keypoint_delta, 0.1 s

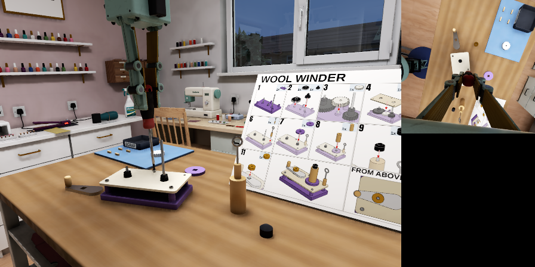R -126 47 599, 0 100 0, 52 0 85, 31. Base. Camera 270, -1 22 98, 100 4 0

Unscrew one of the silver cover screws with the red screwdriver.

R501500501510500531490500469 B500500500
